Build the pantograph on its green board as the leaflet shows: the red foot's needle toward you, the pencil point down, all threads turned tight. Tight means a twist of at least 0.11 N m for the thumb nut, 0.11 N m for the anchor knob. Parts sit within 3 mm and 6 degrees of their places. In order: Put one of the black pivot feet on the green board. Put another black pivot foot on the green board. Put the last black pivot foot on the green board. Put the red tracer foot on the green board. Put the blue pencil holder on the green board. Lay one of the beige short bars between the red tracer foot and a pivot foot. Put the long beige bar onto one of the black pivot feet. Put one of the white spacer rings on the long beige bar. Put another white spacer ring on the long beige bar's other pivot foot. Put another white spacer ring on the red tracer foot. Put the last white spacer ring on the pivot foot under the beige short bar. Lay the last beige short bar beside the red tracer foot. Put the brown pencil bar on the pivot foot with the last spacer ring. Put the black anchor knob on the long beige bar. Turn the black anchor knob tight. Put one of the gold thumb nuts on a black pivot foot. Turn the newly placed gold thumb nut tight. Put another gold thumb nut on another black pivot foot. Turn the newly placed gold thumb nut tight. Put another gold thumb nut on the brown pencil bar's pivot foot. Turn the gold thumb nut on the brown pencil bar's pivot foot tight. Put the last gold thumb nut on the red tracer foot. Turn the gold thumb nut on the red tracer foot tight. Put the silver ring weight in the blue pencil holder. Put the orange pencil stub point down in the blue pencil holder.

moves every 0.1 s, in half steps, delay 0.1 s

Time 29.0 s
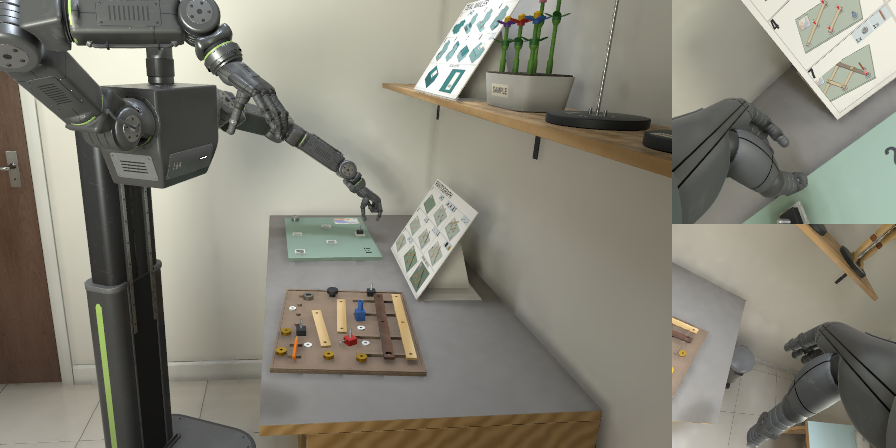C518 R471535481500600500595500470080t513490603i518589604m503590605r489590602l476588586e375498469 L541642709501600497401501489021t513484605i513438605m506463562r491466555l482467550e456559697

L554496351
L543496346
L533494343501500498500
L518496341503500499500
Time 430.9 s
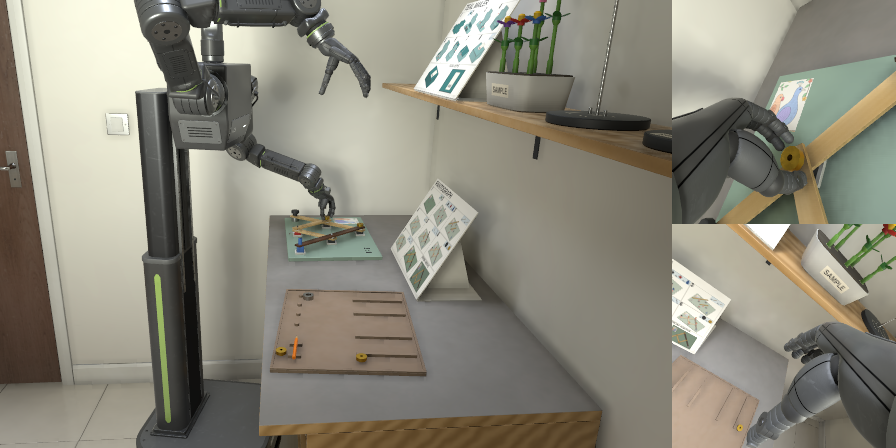C518 R509522560500600500600500491080t513490603i518589604m503590605r489590602l476588586e418485529 L498652747500600500445500416030t513482605i520439605m506439605r492466555l482467550e416585749

Lt500495500i500504500m500505500
Lt500500499i500504500m500505500
L499498502500502500500i500504500m500505500
Li500504500m499500500
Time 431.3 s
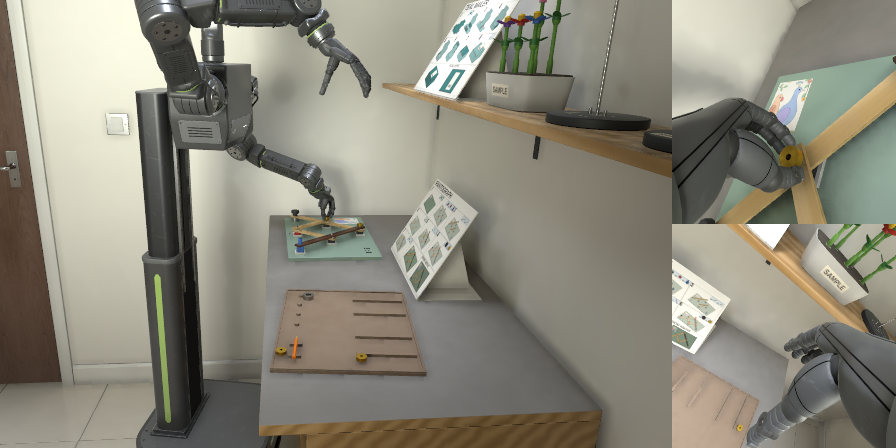C518 R509522559500600500600500491080t513490603i518589604m503590605r489590602l476588586e418485529 L498652746500600500445500416021t513478605i520444605m506444605r492466555l482467550e416585749

Li500505500m500499500
L498500499500506500500t500500501i500503500m500498500
L497500498500526500500t500494499i499501499m500504499
L497502498500552500500t501488497i499503498m500507498r500500498l500500498
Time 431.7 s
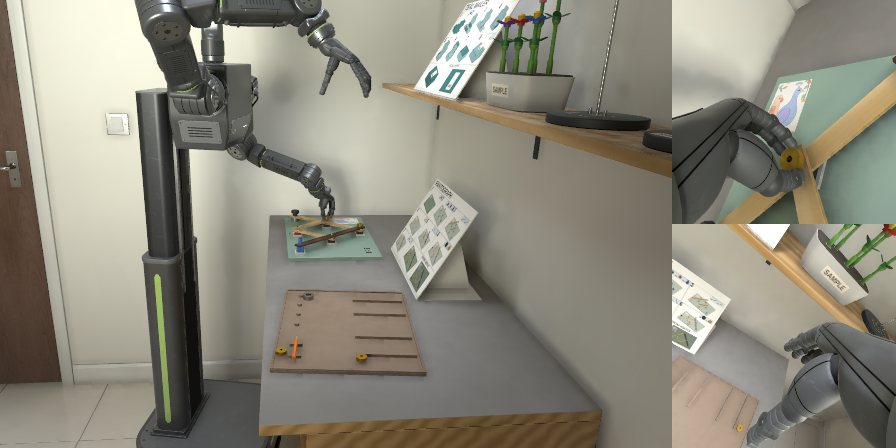C518 R509522560500600500600500491080t513490603i518589604m503590605r489590602l476588586e418485529 L499652747500600500444500417021t513480604i520448606m505445605r492466555l482467550e416585749

L497502501500578500500t501484496i499506498m500509497l501500498e500428563
L496500502500594500500i499508498m500507498r500500497
L496498502500602500500t500488497l501499498
L499498502500604500500t500487496r500500498
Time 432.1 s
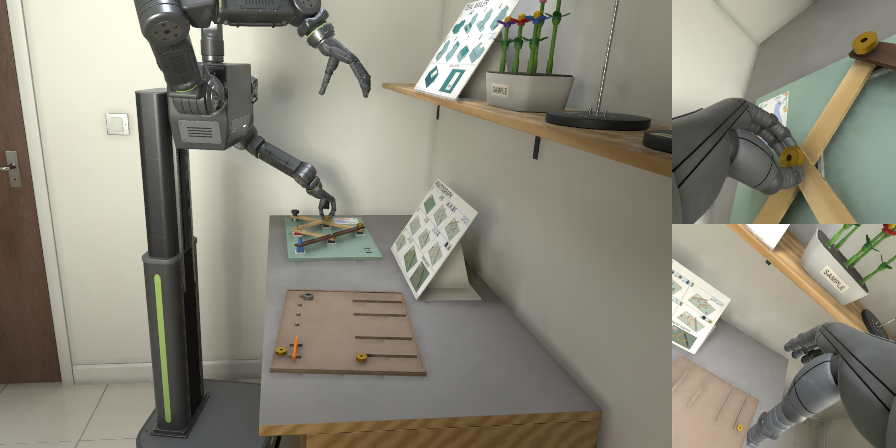C518 R509522560500600500600500491080t513490603i518589604m503590605r489590602l476588586e418485529 L498652747500600501411500454017t513477604i520447605m506447605r492466553l483467548e416570762

L499500502500604500500r500500498l500500498
L497500501500602500500r500500498l500500498
L497500501498586499500r500500498
L498500499497568501500
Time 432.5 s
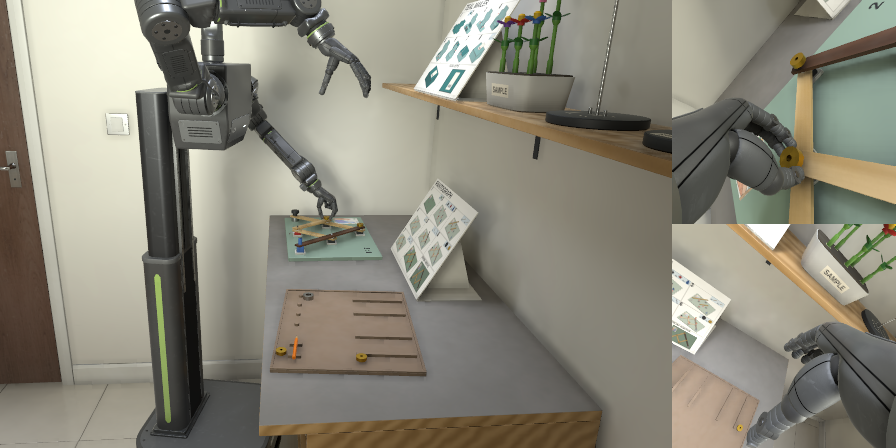C518 R509522560500600500600500491080t513490603i518589604m503590605r489590602l476588586e418485529 L499652746500600501400500508017t513478604i520447605m506448605r492466551l482467546e425557768

L499500502499546502500t501486496r500500498l500499498
L498498503
hold
hold
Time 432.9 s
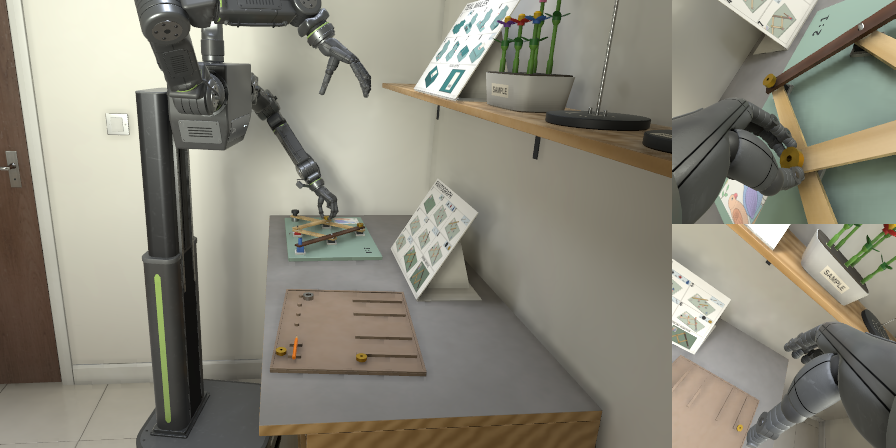C518 R509522560500600500600500491080t513490603i518589604m503590605r489590602l476588586e418485529 L499652747500600500408500540017t513478604i520448605m506448605r492466549l482466544e436549770

Lt500490498i499504499m499503499r500499499l500499499
L497500501
hold
Lt500493499i500504499m500503499
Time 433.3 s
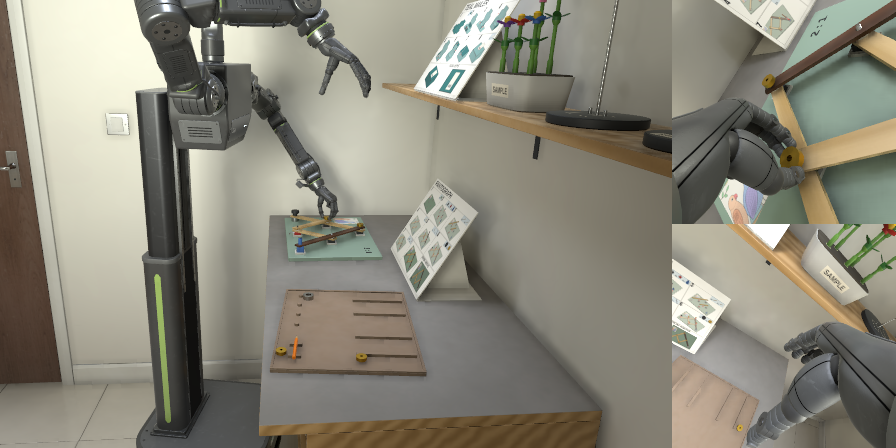C518 R509522560500600500600500491080t513490603i518589604m503590605r489590602l476588586e418485529 L499652747500600500409500541018t513478604i520447605m505448605r492466548l482465543e436549770

Lt500498500i500501500m500501500
L497500501501496498500t500501500i500499500m500499500
L496498502501482498500t500501500m500498500
L496496502500462500500t500502500i500498500m500498500
L497494501498432499500t500502500i500497500m500497500e422556486
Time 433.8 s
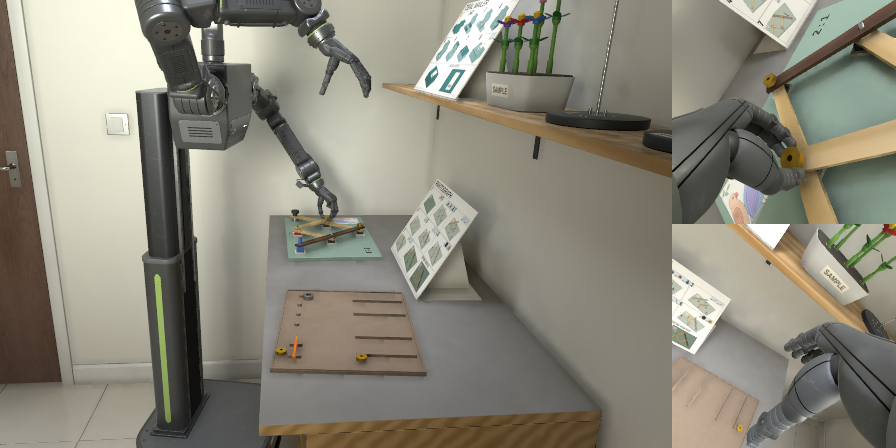C518 R509522560500600500600500491080t513490603i518589604m503590605r489590602l476588586e418485529 L499652747500600501406500535021t513480605i520446606m505446605r492466547l482465542e432551770

L497496501498406499500t500505500i500493500m500493500r500500502l500501501
L496496502501390498500r500502503l501503503
L496496502501386498500t500502500r500501505l500501504e420618431
L498498499501386498500t500499500r500500503l500501503
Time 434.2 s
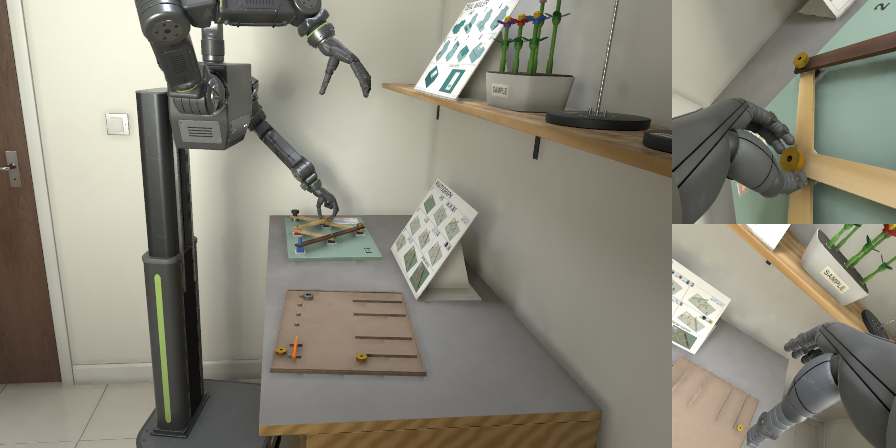C518 R509522560500600500600500491080t513490603i518589604m503590605r489590602l476588586e418485529 L498652747500600499401500489031t513483605i520440606m505441605r492466549l482466544e420562766

L500500496501388498500r500500502l500499503
L503500495501394498500r500500502e498604406
L503502495500410500500t499500500l500500502
L501500494500442500500r500500502
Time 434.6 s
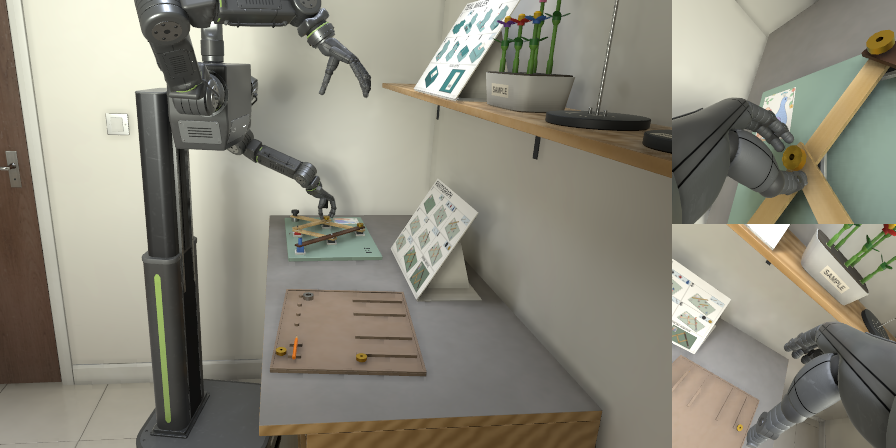C518 R509522560500600500600500491080t513490603i518589604m503590605r489590602l476588586e418485529 L498652747500600500431500428031t513483605i520438606m505439605r492467553l482466548e413582751

Lr500499502l500501502
hold
L500500500
L500500500
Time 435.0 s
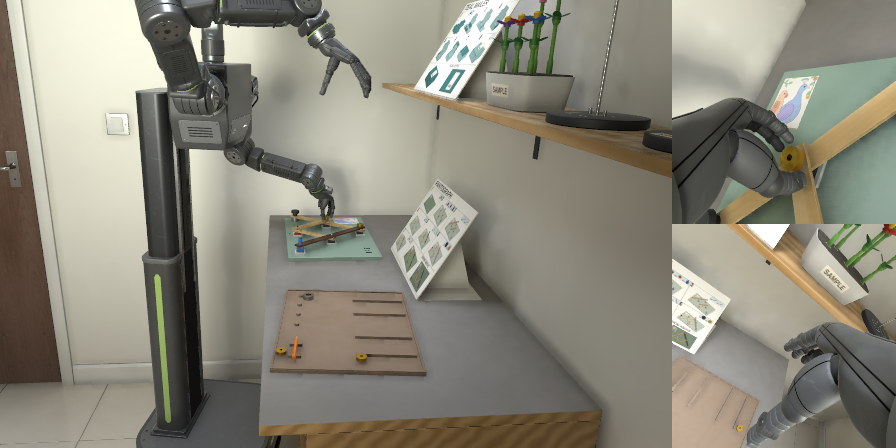C518 R509522559500600500600500491080t513490603i518589604m503590605r489590602l476588586e418485529 L498652747500600500451500413031t512483605i520438606m505439605r492466555l482467550e415589744

Lt500496500i500504500m501504500
Lt500495500i500506500m501505500
Lt500495500i500506500m500505500
Lt500495500i500506500m500506500
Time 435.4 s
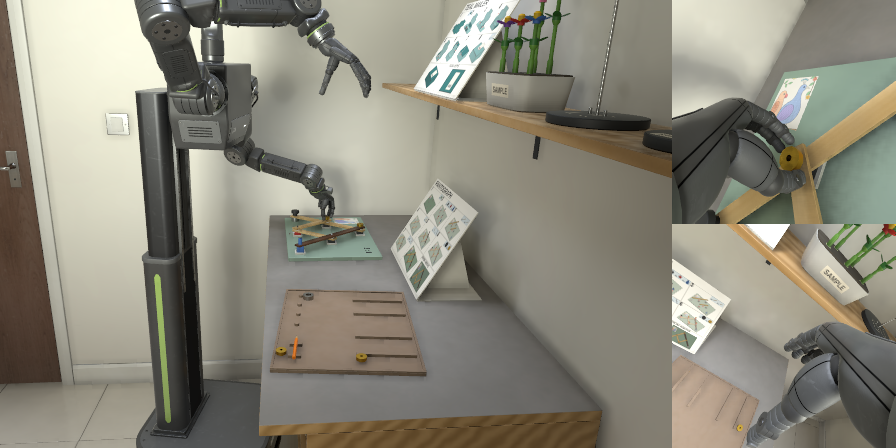C518 R509522559500600500600500491080t513490603i518589604m503590605r489590602l476588586e418485529 L498652747500600500451500413024t513479605i520443606m506443605r492466555l482467550e415589744

Lt500495500i500506500m500505500
Lt500501500i500506500m500501500
Lt501493498i499504499m500504498
Lt502482494i498507497m499508496r500500498l501500498
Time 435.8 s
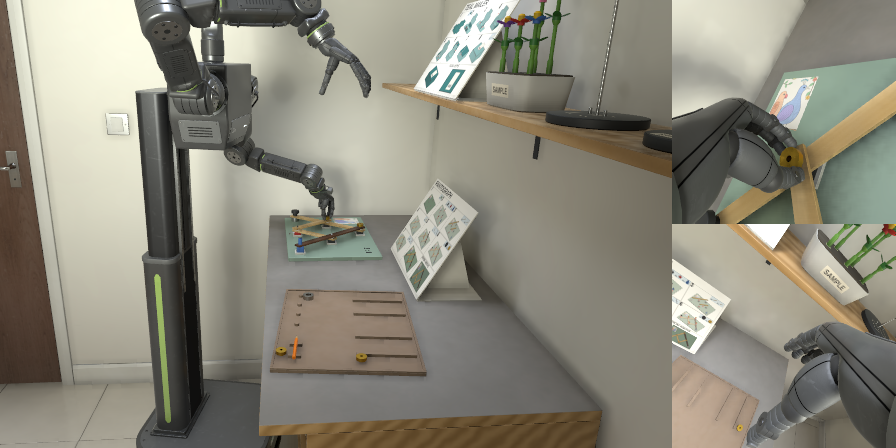C518 R509522560500600500600500491080t513490603i518589604m503590605r489590602l476588586e418485529 L498652747500600500451500413020t512479605i520447606m505445606r492466555l482467550e415589744

Lt502479493i498508496m499509496
Lr500500497
L497498501500504500500i499510497m500510496l501500498
L497500501500512500500r499500498
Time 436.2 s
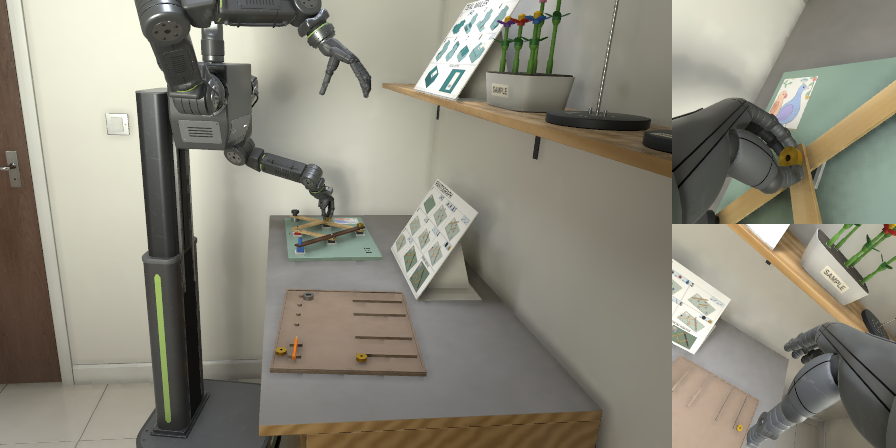C518 R509522559500600500600500491080t513490603i518589604m503590605r489590602l476588586e418485529 L498652746500600500451500413017t513476604i520447605m504446605r492466553l483467548e415589744

L499500502500522500500t501482494r499500498l500500498
L497500501500530500500
L498500499500532500500r500500498l500500498
L498500499500532500500
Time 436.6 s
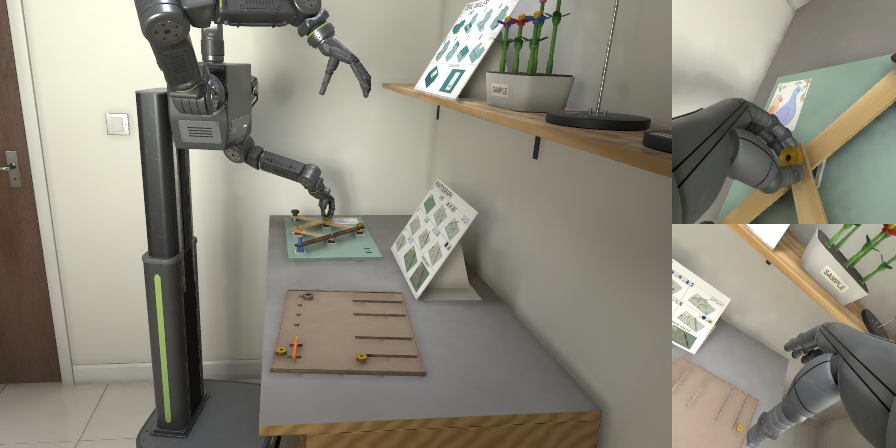C518 R509522559500600500600500491080t513490603i518589604m503590605r489590602l476588586e418485529 L498652747500600500439500421016t513476604i521448605m505447605r491466551l482467546e413585748

L499500502500532500500r500499498l500499498
L499500502500532500500
L497500501500532500500e502466532
L497500501500532500500t501480493i498510496r500499498l500499499
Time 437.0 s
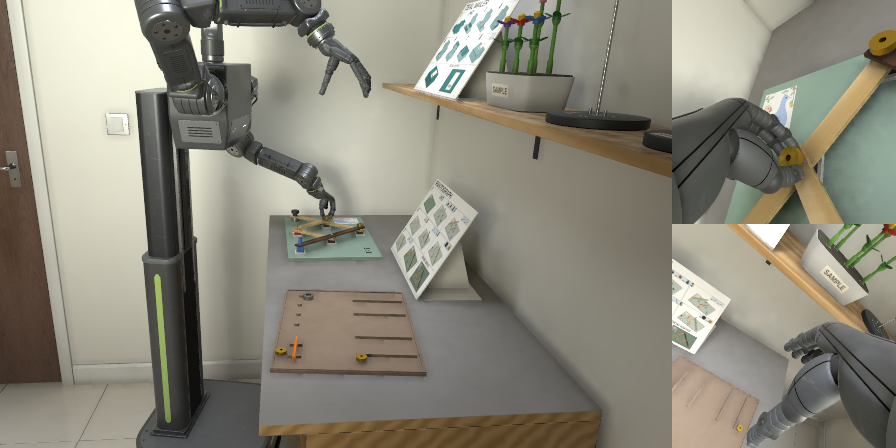C518 R509522559500600500600500491080t513490603i518589604m503590605r489590602l476588586e418485529 L498652747500600500426500432016t513476604i520448605m505447605r492465549l482466544e413582751

L497500501500532500500
L499500502500532500500
L499500502500532500500t501479493i498511497m500510496r500499499
L499498502500532500500t500481494i498509497m500509497
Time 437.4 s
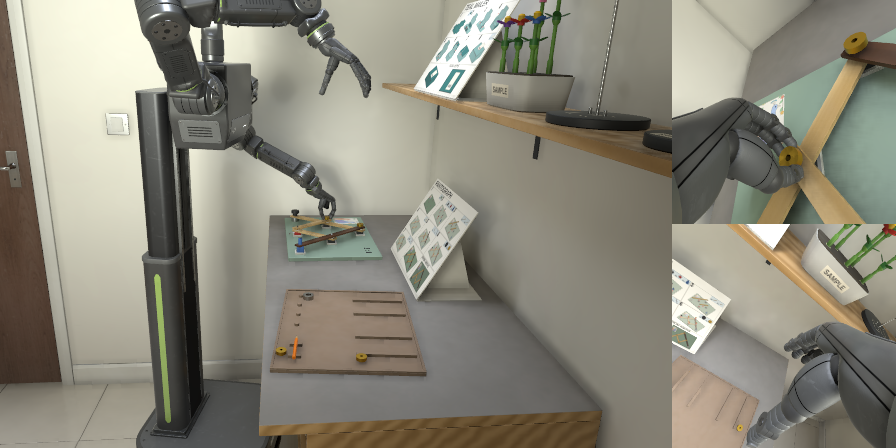C518 R509522559500600500600500491080t513490603i518589604m503590605r489590602l476588586e418485529 L498652747500600501413500450016t513476604i520448605m505447605r492465547l482465543e414574758

L498500499498532499500t500479493i498511497m500510496
L497500501498532499500t501476491i497512496m500511495
L497500501500532500500
L499500502500532500500t502474490i498513495m500513495
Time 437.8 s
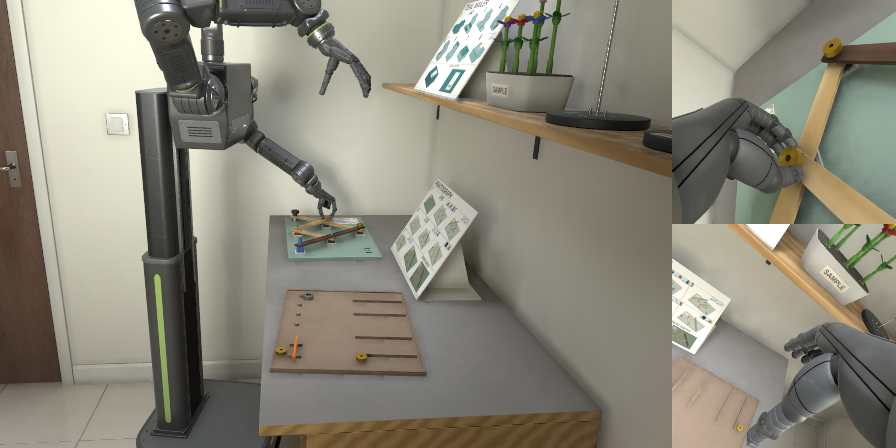C518 R509522560500600500600500491080t513490603i518589604m503590605r489590602l476588586e418485529 L498652746500600500405500469016t513476604i520448606m505447605r492464547l482465543e416569762

L499500502500532500500
L499500502500532500500
L499500502500532500500m500512494
L499500502500532500500
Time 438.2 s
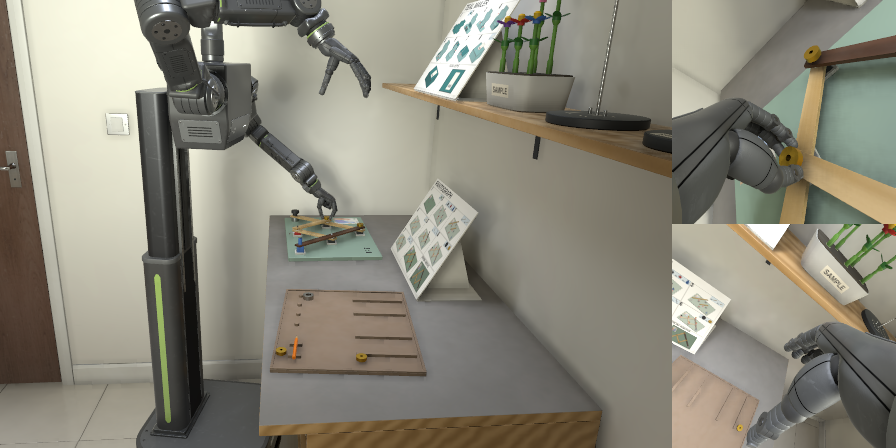C518 R509522559500600500600500491080t513490603i518589604m503590605r489590602l476588586e418485529 L498652747500600500401500488015t513476604i521449605m505447605r492464547l482465543e420563766

L498500499500532500500
L498500499500532500500
L498500499500532500500
L498500499500532500500
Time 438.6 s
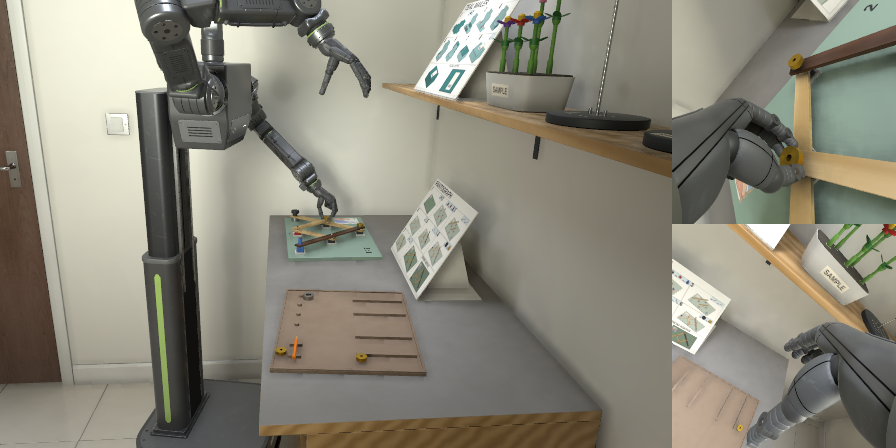C518 R509522560500600500600500491080t513490603i518589604m503590605r489590602l476588586e418485529 L498652747500600501400500508015t514476604i521449605m505448605r492464547l482465543e425557768

L498500499500530500500t499473489m500511495
L497500501500524500500
L499500502500516500500
L499498502500512500500t497474489
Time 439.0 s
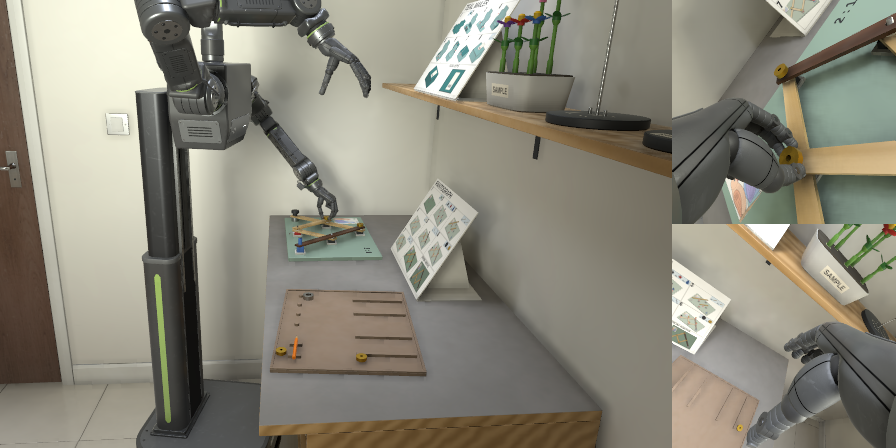C518 R509522560500600500600500491080t513490603i518589604m503590605r489590602l476588586e418485529 L498652746500600501403500525015t516476604i521449605m506447605r492464547l482465543e430553770

L498500499500512500500
L498500499498512499500
L497500501498510499500
L497500501500496500500
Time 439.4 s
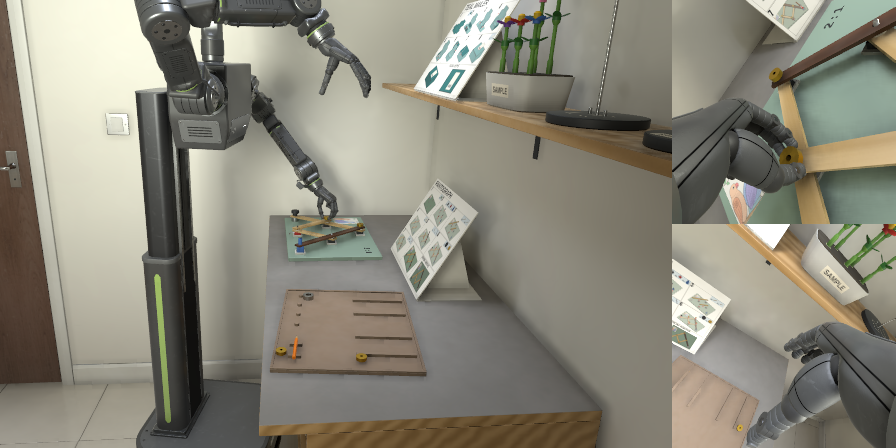C518 R509522560500600500600500491080t513490603i518589604m503590605r489590602l476588586e418485529 L498652746500600500405500531015t516476604i521449605m506448605r492464547l482465543e431552770

Lt495474489
hold
hold
hold
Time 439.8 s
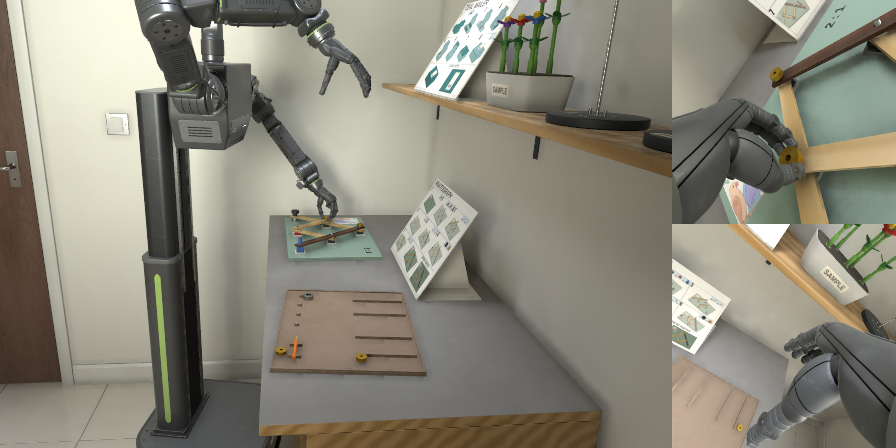C518 R509522559500600500600500491080t513490603i518589604m503590605r489590602l476588586e418485529 L498652746500600500404500529015t515476604i521449605m506447605r492464547l482465543e431552770

L499498502t497485496i498507498m500506498
L499498502500496500500t500499500i500501500m500501500
L497496501500472500500t500501500i500499500m500499500
L497496501500442500500t500501500i500499500m500498500
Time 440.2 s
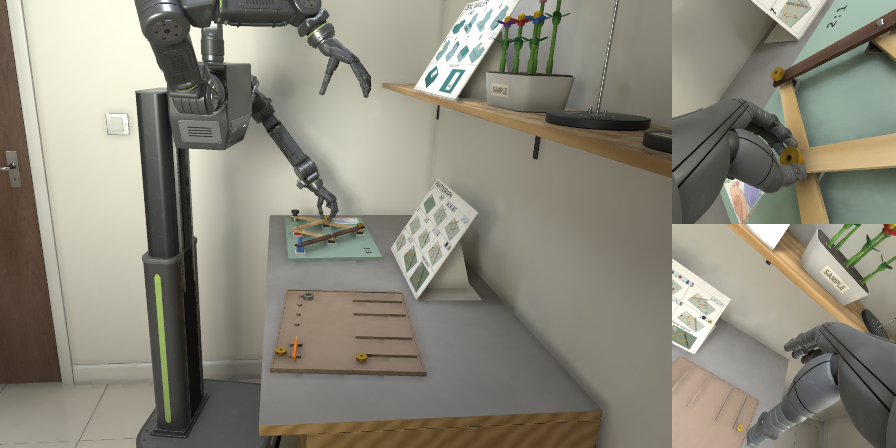C518 R509522560500600500600500491080t513490603i518589604m503590605r489590602l476588586e418485529 L499652746500600500403500524018t516478605i521448605m506446605r492464547l482465543e429554770

L495496501500412500500t499501500i500498500m500498500
L496496502501394498500t500501500i500497500m500498500e409610439
L496496502501382498500t499506499i500491499m500493499r500500501l500501502
L498498499501380498500t498505499i499491499r500502505l500501504
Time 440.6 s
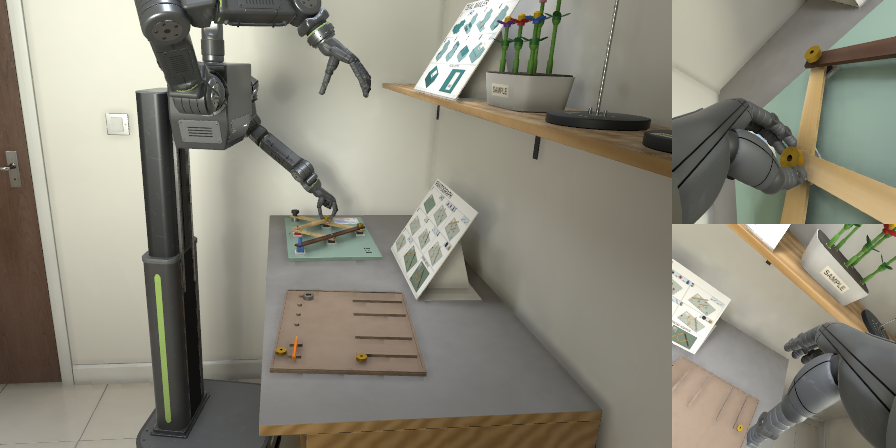C518 R509522560500600500600500491080t513490603i518589604m503590605r489590602l476588586e418485529 L498652747500600500406500466025t515480605i521443605m506443605r492464547l482466543e414571760

L499500497501386498500t498503500i499495500m500496500r500501504e484614397
L499502497500400500500r500503504
L501502498500434500500t499499500r500502503l500500501
L499500497l500500501
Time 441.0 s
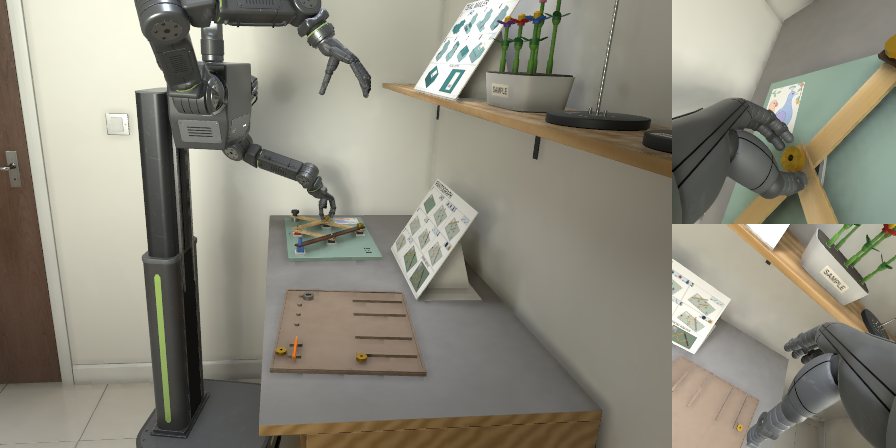C518 R509522559500600500600500491080t513490603i518589604m503590605r489590602l476588586e418485529 L498652747500600499443500418032t513483604i520438605m506438605r492467552l482466547e413587745

Lr500500502l500500501
Lr500499502l501501503
Lr500499502
Lt500498500i500503500m499503500
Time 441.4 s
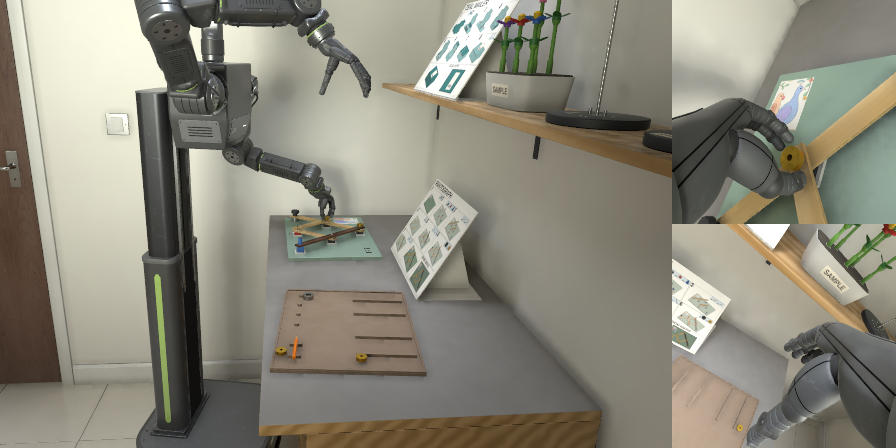C518 R509522560500600500600500491080t513490603i518589604m503590605r489590602l476588586e418485529 L498652747500600500446500416032t513483604i520438605m506438605r492467555l482467549e413588744

L500500500t500496500i500505500m499505500
Li500505500m500505500
Lt500496500i500505500m500505500
Lt500497500i500505500m500505500
